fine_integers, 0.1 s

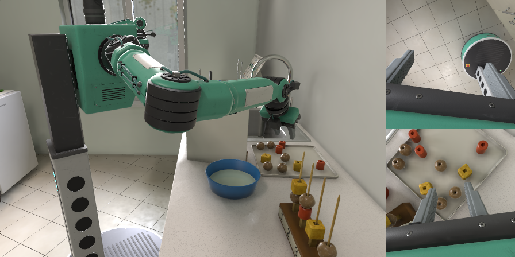R 488 -548 1067, 56 12 -82, 22 -97 0, 43. L 442 514 1217, 0 0 -100, 0 -100 0, 110. Base. Camera -229 -1082 1409, 51 78 -36, 84 -55 -1
48766,-54830,106699,-29201,-3334,-9128,4301,44216,51359,121743,31414,5,-30,11000,0,0,0

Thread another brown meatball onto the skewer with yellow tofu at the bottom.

53034,-52452,102406,-28257,-6011,-8823,4301,44215,51382,121720,31409,6,-13,11000,6,5,2
